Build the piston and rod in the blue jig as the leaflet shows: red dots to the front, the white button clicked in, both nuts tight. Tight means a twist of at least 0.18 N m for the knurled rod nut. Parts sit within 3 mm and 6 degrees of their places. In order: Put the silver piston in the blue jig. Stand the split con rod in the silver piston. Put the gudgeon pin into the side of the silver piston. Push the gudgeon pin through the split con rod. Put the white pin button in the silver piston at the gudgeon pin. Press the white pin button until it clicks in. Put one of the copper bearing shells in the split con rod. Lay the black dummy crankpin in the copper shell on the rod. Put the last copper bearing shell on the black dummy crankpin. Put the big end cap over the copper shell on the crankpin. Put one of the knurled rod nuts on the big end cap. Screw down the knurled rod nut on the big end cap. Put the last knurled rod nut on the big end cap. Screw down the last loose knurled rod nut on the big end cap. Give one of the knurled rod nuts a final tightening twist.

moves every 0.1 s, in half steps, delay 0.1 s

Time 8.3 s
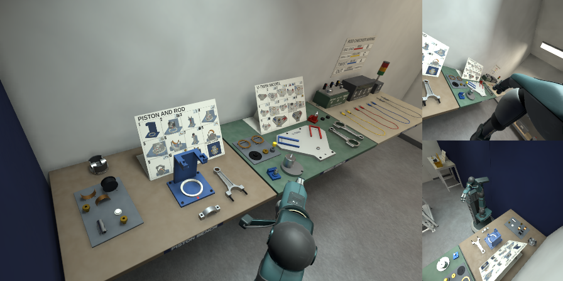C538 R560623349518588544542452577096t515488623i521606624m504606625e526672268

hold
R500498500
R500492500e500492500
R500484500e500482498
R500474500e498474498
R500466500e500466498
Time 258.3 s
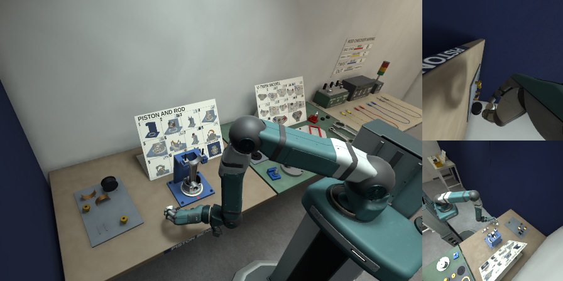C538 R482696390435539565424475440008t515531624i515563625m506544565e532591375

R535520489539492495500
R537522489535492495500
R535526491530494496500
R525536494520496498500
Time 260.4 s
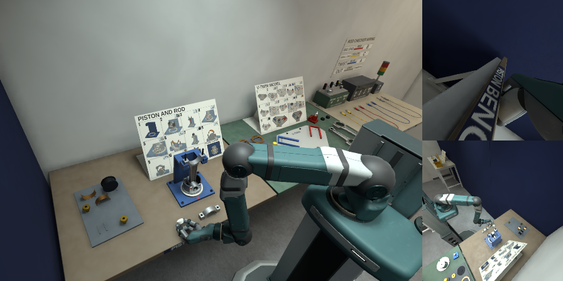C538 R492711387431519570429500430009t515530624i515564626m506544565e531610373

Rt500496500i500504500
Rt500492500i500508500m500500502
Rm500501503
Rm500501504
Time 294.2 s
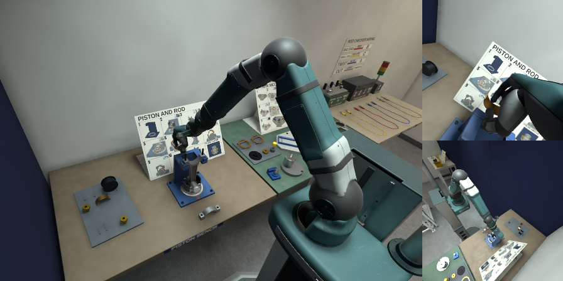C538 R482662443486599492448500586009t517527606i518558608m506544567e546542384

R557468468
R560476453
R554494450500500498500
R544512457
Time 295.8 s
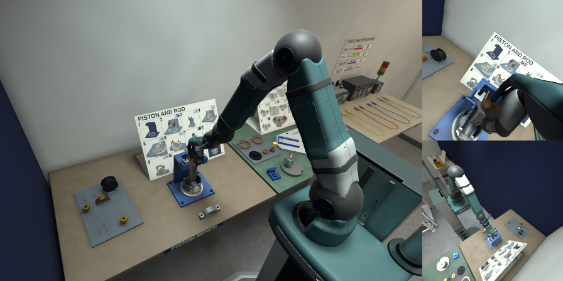C538 R498668432488599492449501586009t517527606i518558608m506544567e549538382

R502516500
R500512500
R500508498
hold
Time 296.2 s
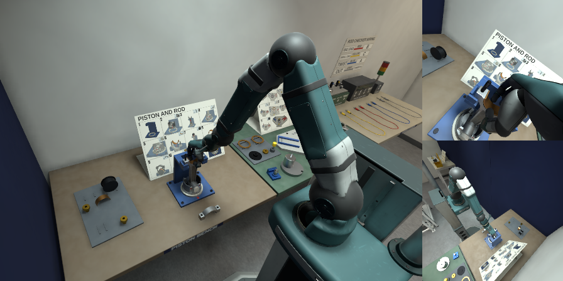C538 R498670432488599492449501586009t517527606i518558608m506544567e548540384

R500502498500500500500
hold
Ri501498499
Rt500501500i500499500
Rt500499500i500501500
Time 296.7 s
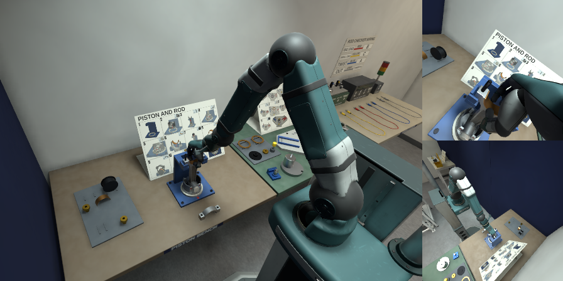C538 R498670431488599492449501586009t517527607i519558608m506544567e548540383

Rt499496501i499503500
Rt499494500i499506500
Ri498514500m500500502
Rt500500499m500501503
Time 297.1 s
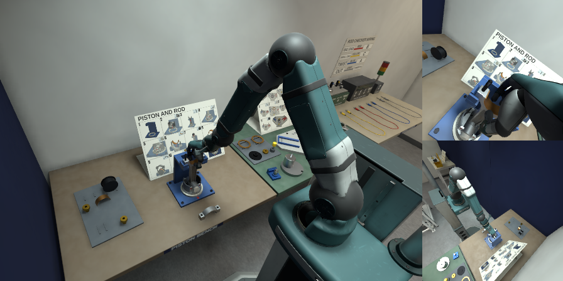C538 R498671431488599492449501586018t516522607i517566608m506544568e548540384

Ri499505500m500500505
Rm500499505
hold
hold
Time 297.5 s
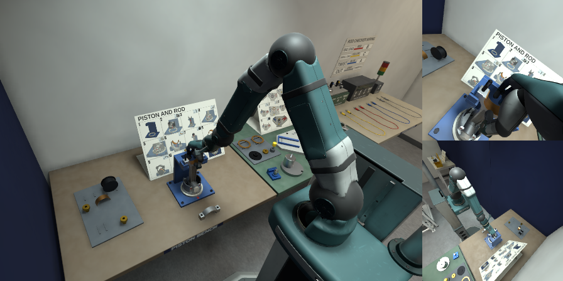C538 R498671431488599492449501586019t516523606i517571608m506543574e548540384

R500486500
R500470500
R502458500
R502456500
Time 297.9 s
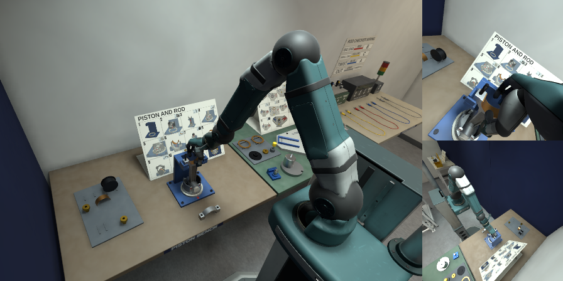C538 R498665431488599492449501586019t517523606i517571608m506543574e551537381

R500470500
hold
hold
hold
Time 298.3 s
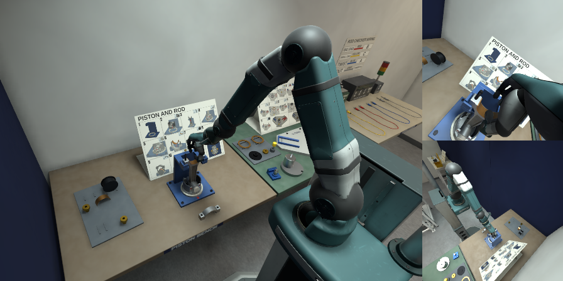C538 R498662431488599492449501586019t517523606i517571608m506543574e553535378

hold
Rt501498504i500504506m500500504
Rt501489514i500514515m499503521
Rt500477517i501527516m498523542
Rt499470511i504528508m498555543
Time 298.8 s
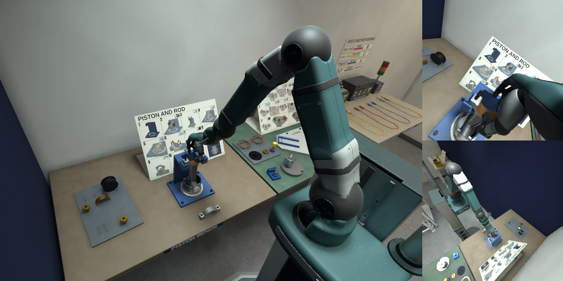C538 R498662431488599492449501586041t517512620i516588623m505548599e553535378

Rt500478503i505517501m499552527
Rt499489500i503507499m500536508
Rt498495499m500517500
hold
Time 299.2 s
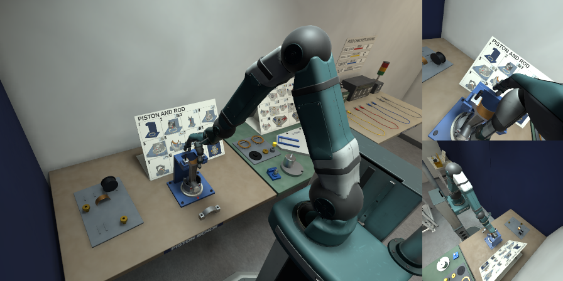C538 R498662431488599492449501586096t516489623i521606624m504603626e553535378

hold
Rt500499500
hold
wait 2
R477494488500498504500t500503501i500495501m500496500
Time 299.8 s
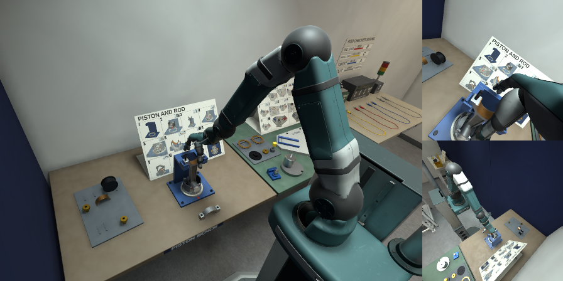C538 R498662431488599492449501586096t515488623i521606624m504606625e553535378

R450490476501498510500t500512501i500485501m500488500
R426492468501498514500t500511501i500485501m500488500
R414498467499498516500t500512500i500489500m500488500
R406510474497498516500t500511500i500489500m500488500
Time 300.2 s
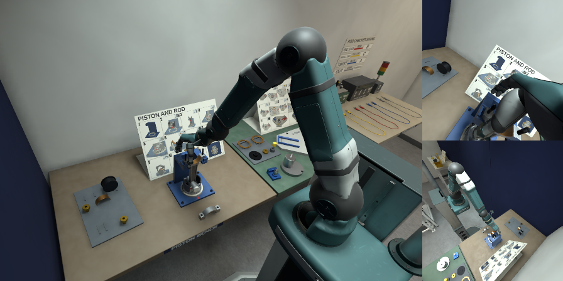C538 R484660426479597491447496585076t515500624i521589626m504593625e548536376

R401522482495500516500t500512500i500489500m500488500
R401530488493500513500t500503500i501500500m500497500
R402534494493500509500t500506500i500498500m500499500
R404536500493498507500t500504500i500497500m500495500
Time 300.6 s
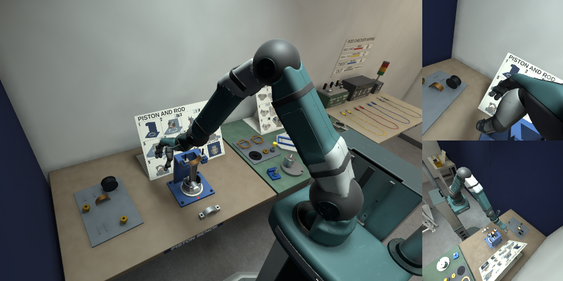C538 R463666424471595487447496585059t515510624i521583626m504584625e536545379

R404538502496498506500m500495500
R406538502496498506500t500499500i500499500m500499500
R404536502496498504500t500508499i500495499m500498499
R403534504496498504500t500503500i500499500m500498500
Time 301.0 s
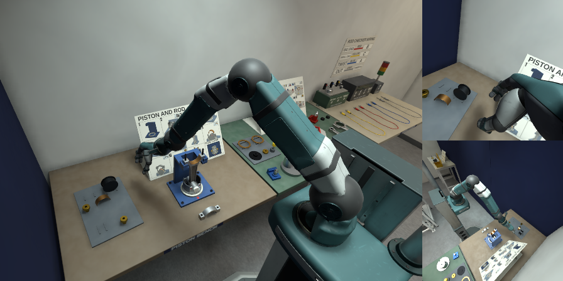C538 R443674424469593482446498584050t515514624i521578625m504580625e524558381

R403534504496498504500t500506500i500496500m500497500
R405534504498496502500t500498500i500502500m500499500
R405534504498496502500
R413538503498498502500
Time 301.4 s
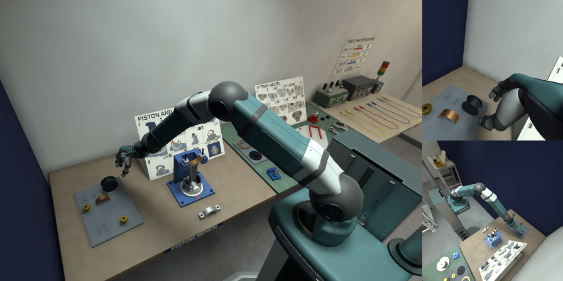C538 R422681425468593479444500583047t515516624i521578625m504578625e515575382

R426542502498498502500
R456546502
R486546503
R500530502
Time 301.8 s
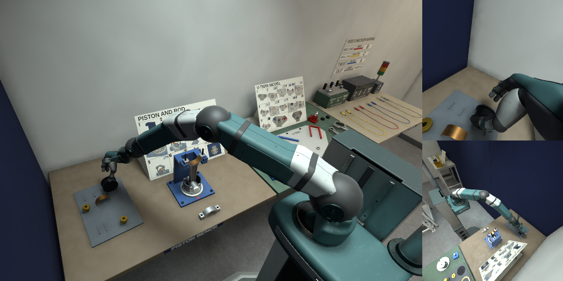C538 R412690425469592477443501582048t515515624i521578625m504578625e510590382

hold
hold
hold
R504516500502498500500
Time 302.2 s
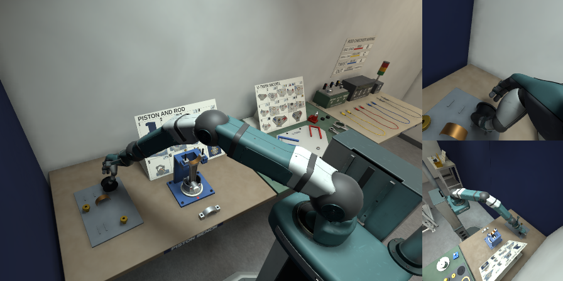C538 R412692425468592478443500582048t515515624i521578625m504578625e510591382

R506534500502498498500
R504538500
R502528500
R500514500
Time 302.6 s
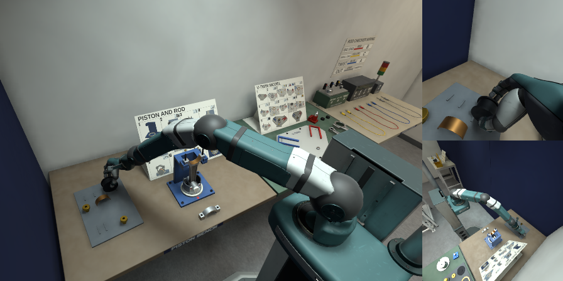C538 R413698425469592478442500582048t515515624i521578625m504578625e509596383

hold
hold
Rt500505500i500495500m500496500
hold
Ri500495500m500496500
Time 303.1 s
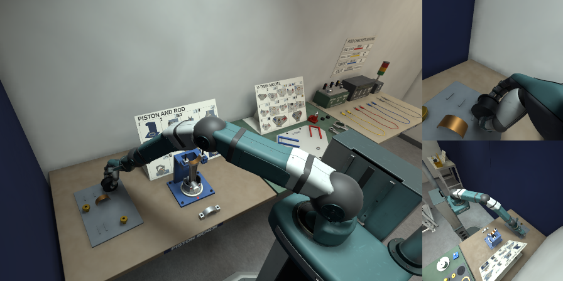C538 R413699425469592478442500582044t515517624i521576625m504576625e509597383

Rt500504500i500496500m500496500
Ri500496500m500496500
Rt500503500i500496500m500496500
Rt500503500i500496500m500496500
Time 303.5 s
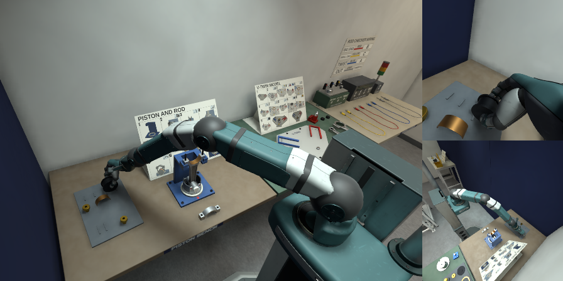C538 R413699425469592478442500582034t515522624i521570625m504571625e509597383

Rt500504500i500496500m500496500
Ri500496500m500496500
Ri500498500m500499500
Rt501511498i500494498m500498499
Rt501518495i500490497m500496498
Rt501519495i500489497m500495498
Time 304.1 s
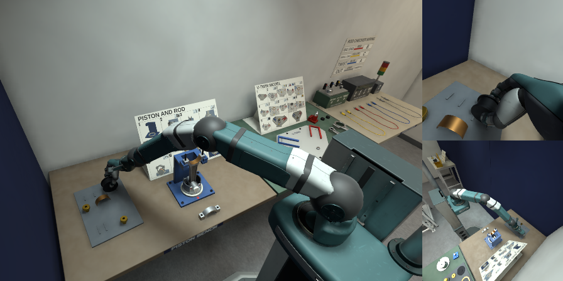C538 R413699425469592478442500582028t516524624i521567625m504568625e509597383

Rt501519495i499487497m500493498
hold
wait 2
R500484500
R504466500
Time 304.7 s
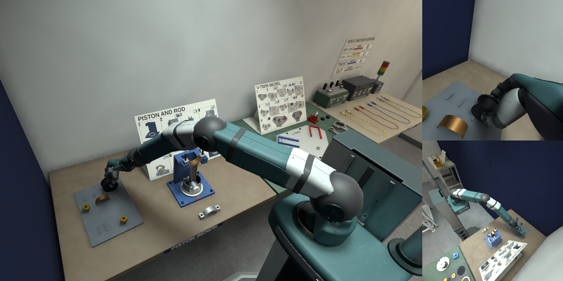C538 R413699425469592478442500582027t515525624i520566626m504567625e509596383

R520446502
R540438503502500496500
R562434507502500494500
R579436510503500492500
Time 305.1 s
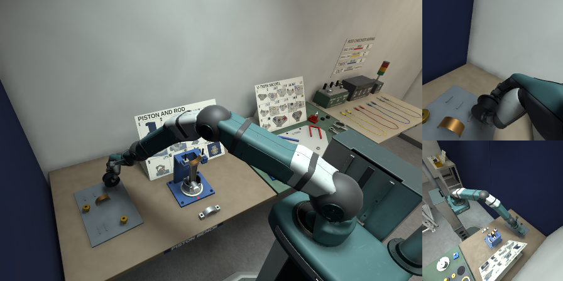C538 R418688425470593479442500582027t515525624i520566626m504567625e513580383

R585436513503500490500
R585434515503500488500
R581434519503498488500
R581432521503500488500
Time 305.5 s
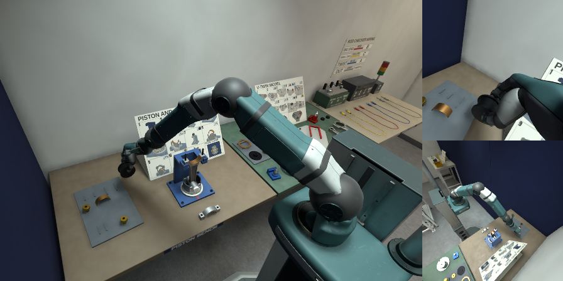C538 R436675428476595482442501582027t515525624i520566626m504567625e523562383

R581430521503500488500
R579428520503500490500
R579430518503500490500
R581432519503500490500
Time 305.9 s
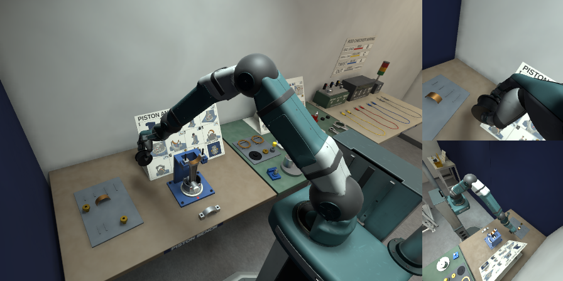C538 R453660433482597484443503582027t515525624i520566626m504567625e535547381

R585434515503500490500
R589436511505500492500
R594444506505502492500
R596454502504502494500
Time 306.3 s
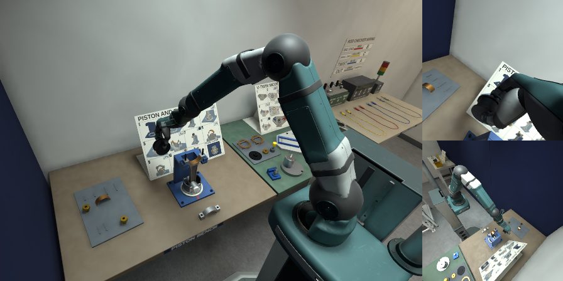C538 R471647435487598488443503582027t515525624i520566626m504567625e548535375

R601468494504504494500
R603484488504506496500
R590506483504506498500
R570524484504504498500
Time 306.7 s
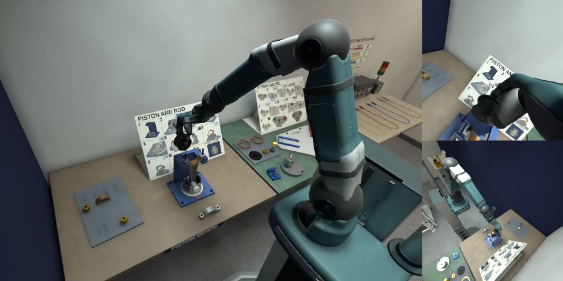C538 R492642433489599492446501584027t515525624i520566626m504567625e560528369

R539538491
R514540499
R504526502
hold
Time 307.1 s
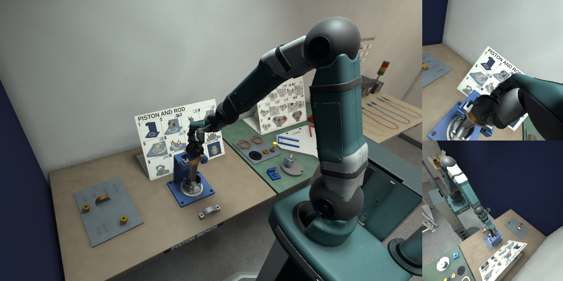C538 R498649431490599493447500585027t515525624i520566626m504567625e559529371

hold
hold
R500508500
R500518500502500502500
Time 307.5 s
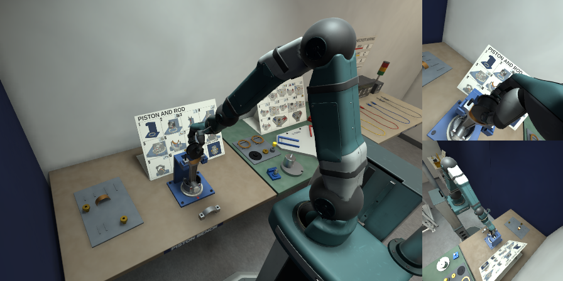C538 R499650432490599493447500585027t515525624i520566626m504567625e559529372

R502524498
R502524498
R500522500
R500520500
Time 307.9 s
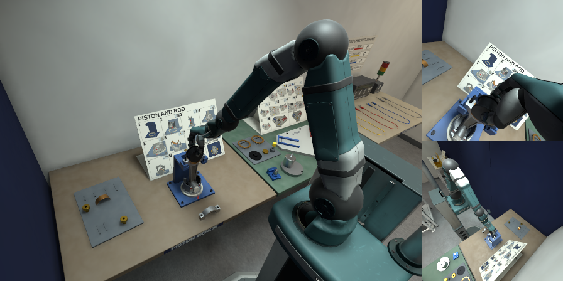C538 R499655431489599494447499585027t515525624i520566626m504567625e556531375

R500516500
R502512500
hold
hold
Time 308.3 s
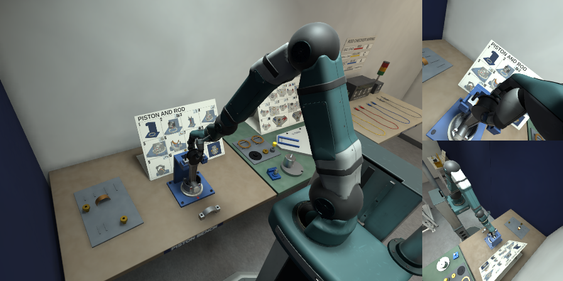C538 R499658432489599494447499585027t515525624i520566626m504567625e555533376

R500500498
hold
R500500500t502514496i500490497m500495498
Rt500505499i500497499m500498499
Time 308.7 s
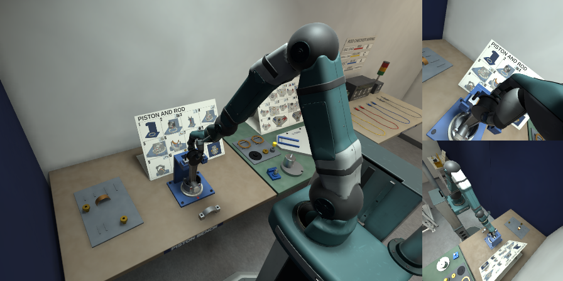C538 R499658431489599494447499585027t515525624i520566626m504567625e555533376

Rt500499500i500501500m500501500
Rt500497500i500503500m500504500
Rt500496500i500505500m500505500
Rt500491500i500511500m500509500
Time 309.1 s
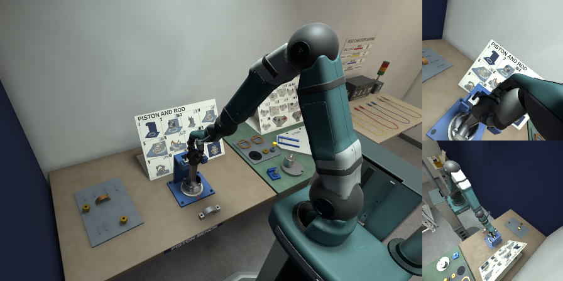C538 R499658431489599494447499585034t515522624i521570626m504571625e555533376

Rt500494500i500508500
Rt500497500
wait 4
R500498500
R500488500
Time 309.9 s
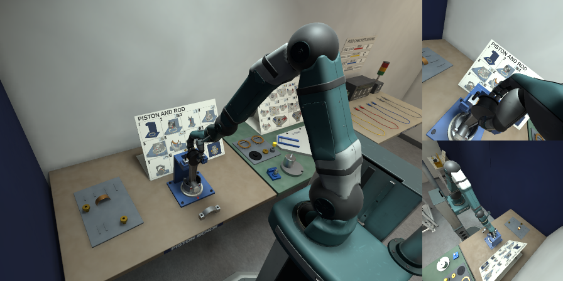C538 R499658431489599494447499585047t515516624i521578626m504578625e555533376

R500476500
R502466500
R502464500
R500476500
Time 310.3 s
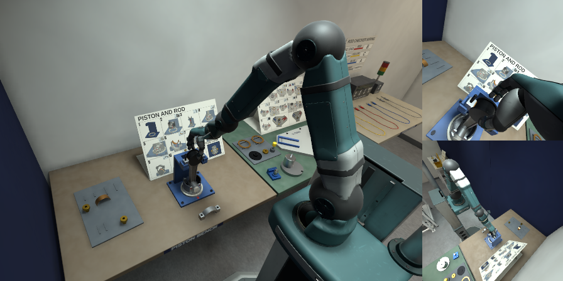C538 R499653431489599494447499585047t515516624i521578626m504578625e558530372

hold
hold
R500500500
hold
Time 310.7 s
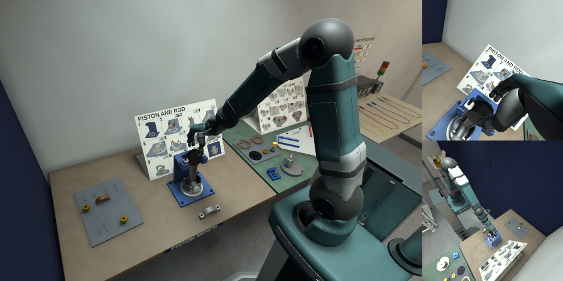C538 R499651432489599494447499585047t515516624i521578626m504578625e559529372

Rt500497501i500504501m500495498
Rt500489501i498513501m501483488
Rt500479500i496518500m502470471
Rt500478498i495522497m502475461
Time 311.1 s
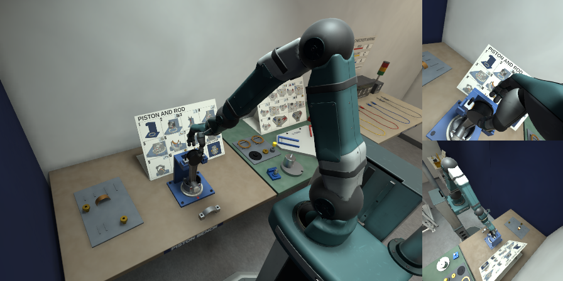C538 R499651431489599494447499585052t515509625i519587627m504564617e559529372

Rt501483497m502486464
Rt500491498m501495483
Rm500498493
Rt500499500m500500497
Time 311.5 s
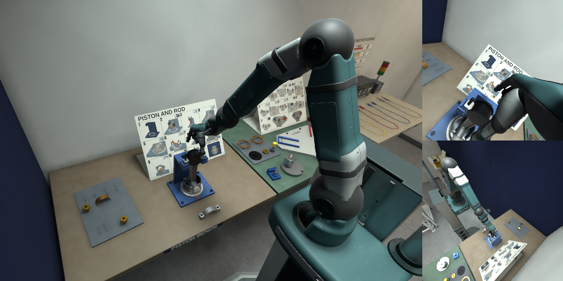C538 R499651431489599494447499585071t515488623i515605624m506543577e559529372

hold
hold
hold
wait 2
R472510494498498502500t500502501i500496501
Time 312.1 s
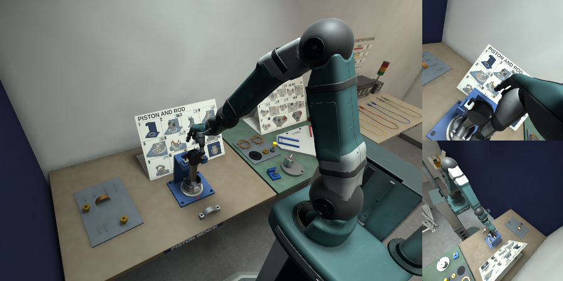C538 R499651431489599494447499585072t515488623i515605624m506544575e559529372

R443520487498496506500t500511501i500483498
R417530481495494508500t500512501
R406536476493494507500t500513501i500486490
R400540474493494507500i501487485
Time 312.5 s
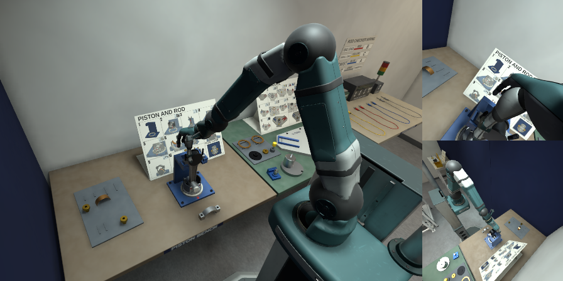C538 R483657428485598490444500583050t515500626i515586620m506544575e549535375

R400540474493494507500i501489487
R400544474493494507500t500500497i501490493
R400546474493496507500t500504492i500498498
R400548474493496507500t500510485i500496500
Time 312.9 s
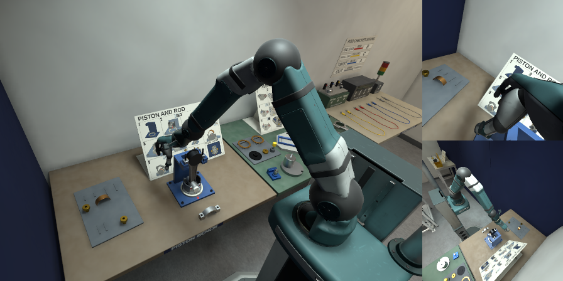C538 R463666423482597485441501581038t516506623i517573608m506544575e535545378

R402548474496494506500t500511484
R404550472496494506500t500510489
R404550472498494506500t501508496
R404548472497494508500t500501500i501497499m500500499
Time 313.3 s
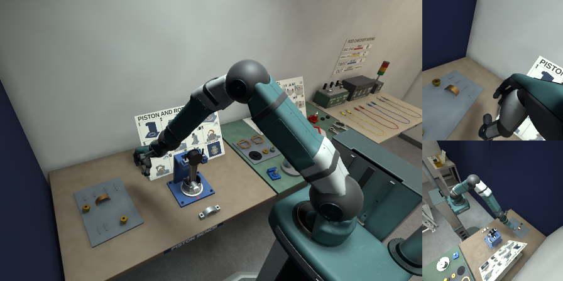C538 R442676417479596481438502578023t516519607i517571608m506544575e523559379

R404548472497496508500t501501500i500500499
R404548472497494508500t501502499
R406550472498494506500t500503498i500497499m500500499
R414552475500496506500t500503499i500501501m500500501
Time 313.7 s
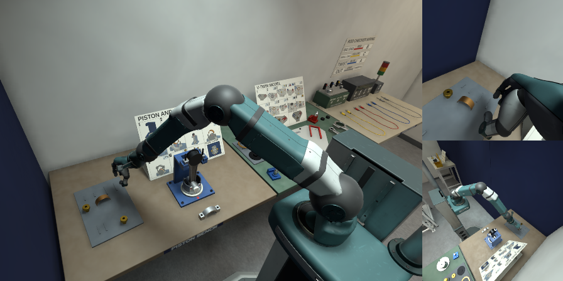C538 R422687412477595478434502575020t517522606i517569607m506544574e512575377

R426554478500496506500i500501501m500500501
R455554486500498506500
R482550495
R496532500
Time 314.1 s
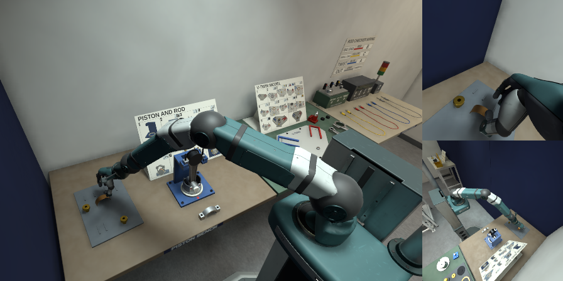C538 R411698408475594477433500574019t517524606i517570608m506544574e507591376

R500512500
hold
hold
R502518502
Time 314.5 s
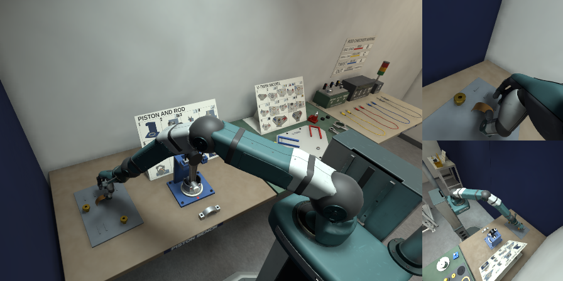C538 R411700408474594477433500574019t517524606i517570608m506544574e507592376

R502534502
R502538502
R500528502
R500514500
